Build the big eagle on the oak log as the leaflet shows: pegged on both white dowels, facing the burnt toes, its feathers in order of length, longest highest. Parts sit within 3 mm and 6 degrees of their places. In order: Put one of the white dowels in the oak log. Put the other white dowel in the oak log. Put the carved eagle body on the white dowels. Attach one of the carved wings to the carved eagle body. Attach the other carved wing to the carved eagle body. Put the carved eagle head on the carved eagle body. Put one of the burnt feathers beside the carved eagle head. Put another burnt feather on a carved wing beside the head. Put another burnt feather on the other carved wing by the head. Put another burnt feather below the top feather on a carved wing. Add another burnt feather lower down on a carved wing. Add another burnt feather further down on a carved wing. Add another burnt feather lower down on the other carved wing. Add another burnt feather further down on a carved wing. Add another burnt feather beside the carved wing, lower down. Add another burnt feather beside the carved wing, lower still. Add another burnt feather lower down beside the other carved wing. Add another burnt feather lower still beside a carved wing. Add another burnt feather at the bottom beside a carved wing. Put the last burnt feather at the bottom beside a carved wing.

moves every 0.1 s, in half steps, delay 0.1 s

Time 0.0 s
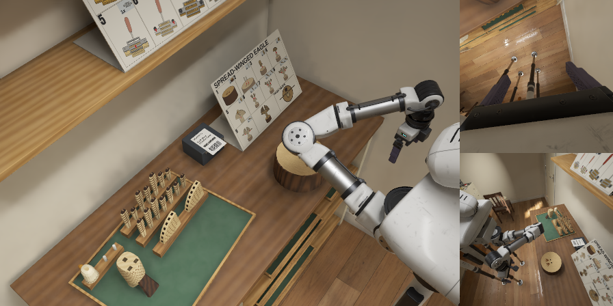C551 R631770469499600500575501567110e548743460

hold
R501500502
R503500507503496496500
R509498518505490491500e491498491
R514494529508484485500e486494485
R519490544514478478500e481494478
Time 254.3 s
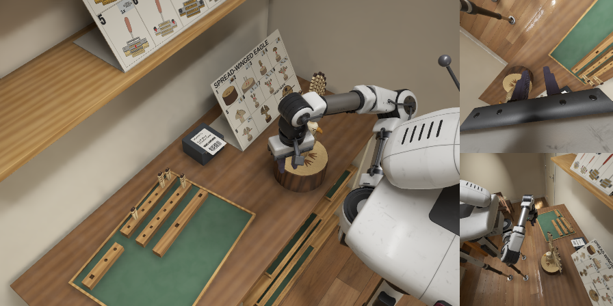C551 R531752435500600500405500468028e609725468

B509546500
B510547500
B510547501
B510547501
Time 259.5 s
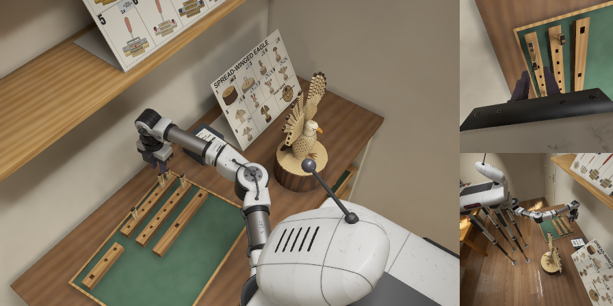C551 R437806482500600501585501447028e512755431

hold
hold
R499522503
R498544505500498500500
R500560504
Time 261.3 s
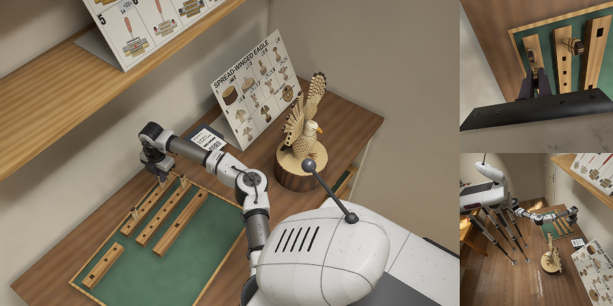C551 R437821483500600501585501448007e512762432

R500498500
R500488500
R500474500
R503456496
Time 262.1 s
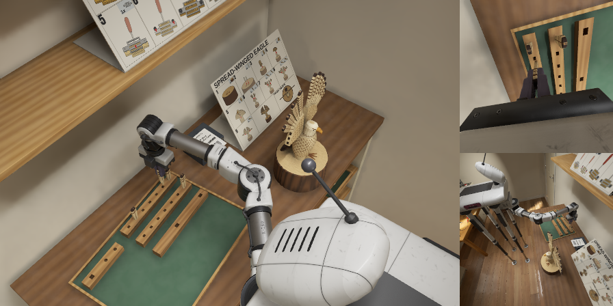C551 R440806479501600504585501448006e520752431

R588412443518502482500
R614422459524502480500
R630430480527504478500e602444467
R641436495529504477500
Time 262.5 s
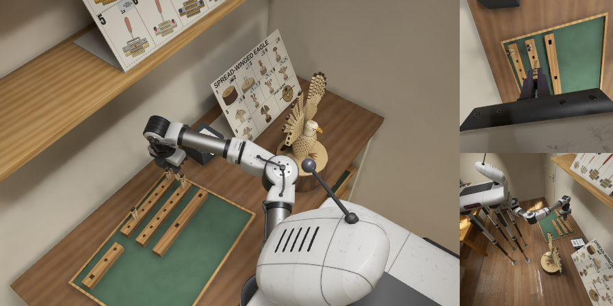C551 R459788469513597519584499447006e539739426

R647440501530504475500
R648442505532504474500
R648442505533504476500
R648442505533504476500e597472429
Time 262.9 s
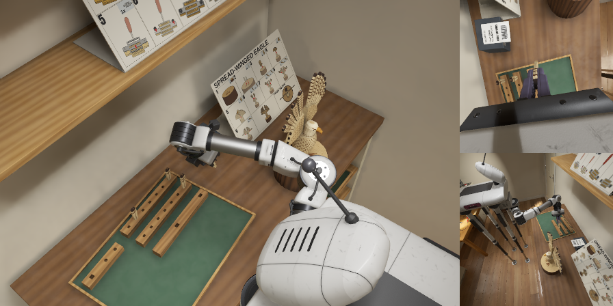C551 R489776469529587539583498444006e560728414

R648444505533502476500e595494430
R645446506531502476500e591500426
R639448509529504477500e584504425
R620458509526504481500e568506430
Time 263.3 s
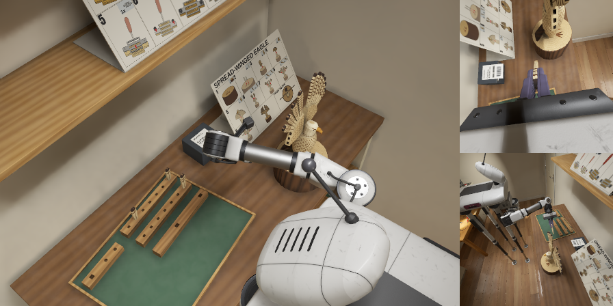C551 R523763471544568559582497442006e579728399

R597472514522502485500
R570490517515500490500
R549502519508500494500
R526510518
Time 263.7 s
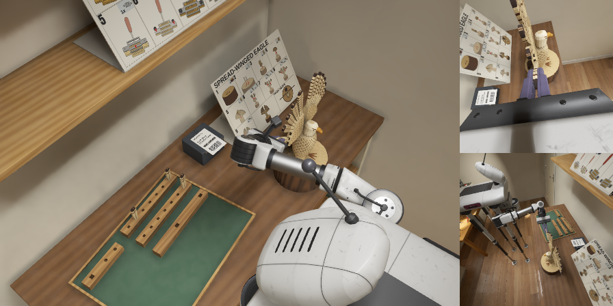C551 R539760474549558566581498442006e588729389

R514510515502500499500
hold
hold
R500500500
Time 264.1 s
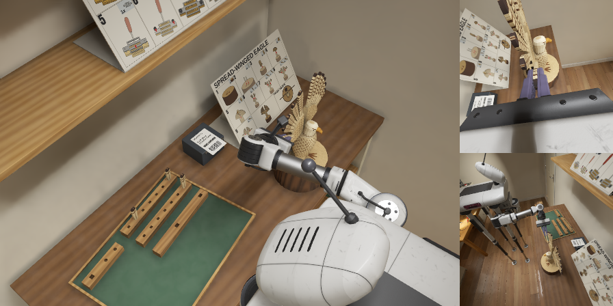C551 R541761476549557566581498442006e588730388

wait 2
R495500504
R492500506
R488500508500498500500
R490500507
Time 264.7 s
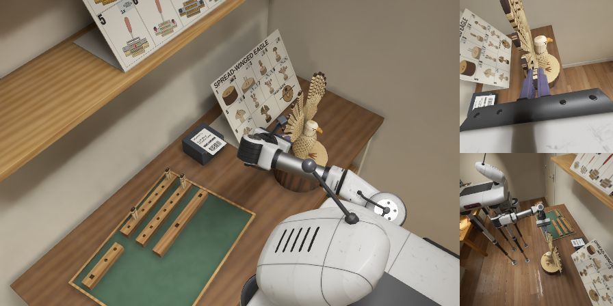C551 R539761477549557566581498442006e587730390

R492500506
R494500505
R496502506
R500504504
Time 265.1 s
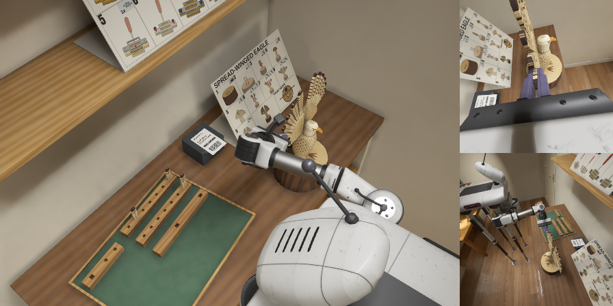C551 R538761478548557566582498442006e586730391

R502504504
R504502503
R503502505
R503504505
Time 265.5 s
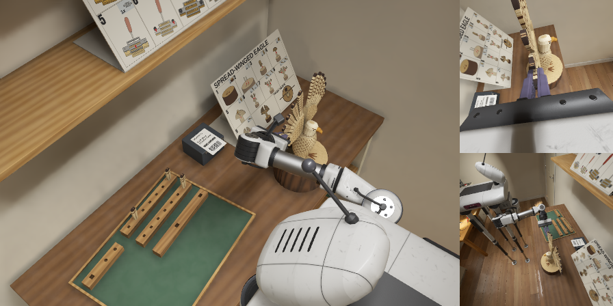C551 R539762479548557566582498442006e586730391

R503504505
R504504505
R504504505
R504506505
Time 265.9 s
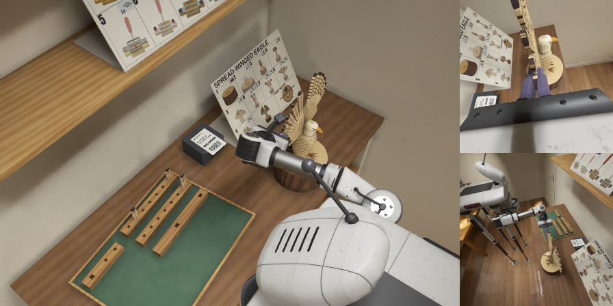C551 R539763480548557566582498442006e586730391

R505506506
R505506506
R505506506
R503504505
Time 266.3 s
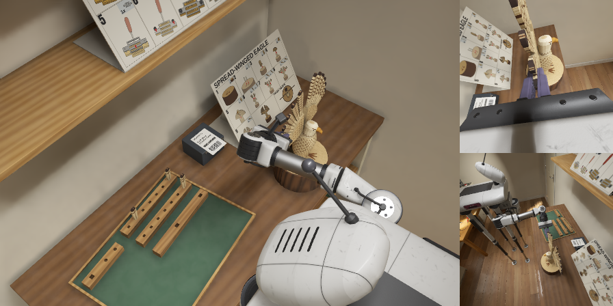C551 R540764481548557566582498442006e587731391

R503504505
R502504504
R504504503
R500500500
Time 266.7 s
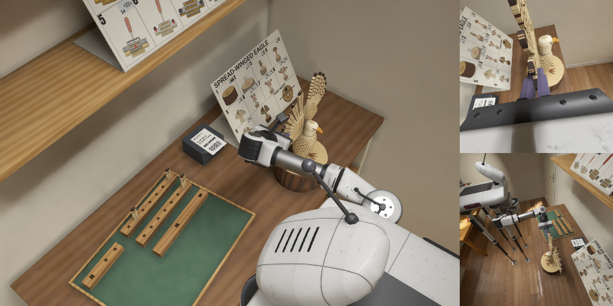C551 R541764482548557567582498442006e587731392

hold
hold
hold
hold
hold
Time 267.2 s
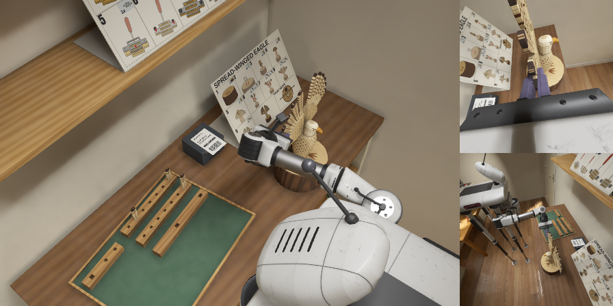C551 R541764482548557566582498442006e587731392

R500500500500500500522
hold
hold
hold
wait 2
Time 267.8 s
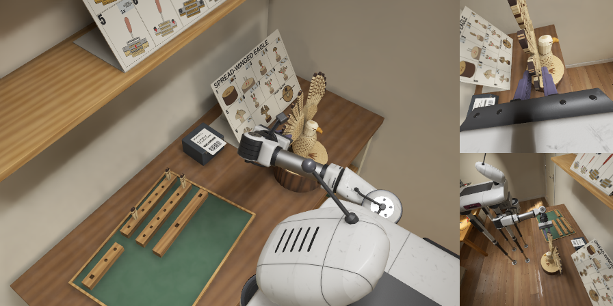C551 R541764482548557566582498442028e587731392

R499498498
R494494492
R487486482
R476480469498498501500
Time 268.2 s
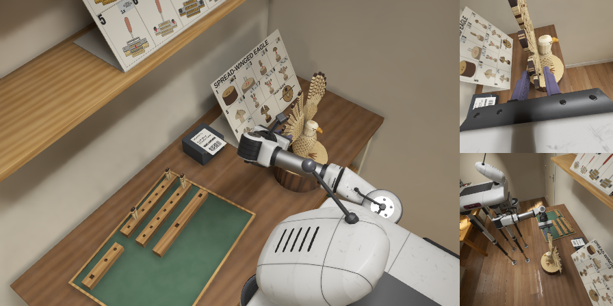C551 R539763480548557567582498442028e586730391

R464482462495500504500
R446496461488500508500
R428518470479500512500
R409544486471498518500
